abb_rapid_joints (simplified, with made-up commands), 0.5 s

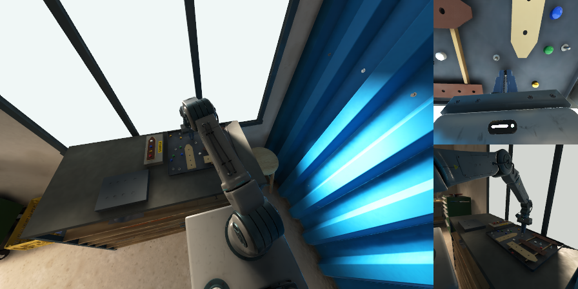R joints -15 64 -6 65 7 51 2, 699 137 28, 0 0 -100, -11 99 0, 5. Torso joints 543. Base. Camera -1 132 770, 62 -15 -77, -24 -97 0
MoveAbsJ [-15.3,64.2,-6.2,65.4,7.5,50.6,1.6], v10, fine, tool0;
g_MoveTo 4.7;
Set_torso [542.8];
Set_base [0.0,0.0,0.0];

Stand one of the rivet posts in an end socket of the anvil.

MoveAbsJ [-22.2,56.1,-7.9,73.0,8.6,51.4,5.7], v200, fine, tool0;
g_MoveTo 0.3;
